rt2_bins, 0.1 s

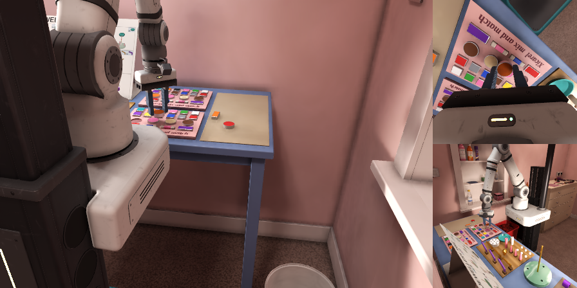R 416 4 840, -1 -1 -100, -71 70 0, 35. Base. Camera -483 -346 1229, 87 16 -47, 20 -98 2

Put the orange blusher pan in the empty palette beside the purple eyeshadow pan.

0 129 143 128 128 128 120 188 128 128 128
